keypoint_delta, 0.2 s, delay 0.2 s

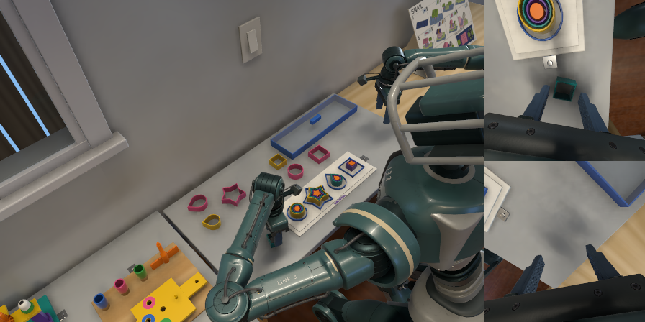R 400 869 1031, 1 100 -1, -5 1 100, 71. L -4 921 601, 1 100 0, 35 -1 -94, 49. Base. Camera 963, -7 71 70, 99 10 0

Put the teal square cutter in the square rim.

R500500500 L500517500 B500500500
